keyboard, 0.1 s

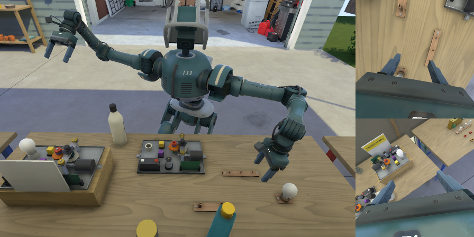R -554 335 878, -29 69 -67, -91 0 41, 110. L 333 604 467, -19 98 0, 0 0 100, 73. Base. Camera 743, 1 61 79, 100 -2 0

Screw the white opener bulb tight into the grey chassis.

L> d21 r2 s7 l2
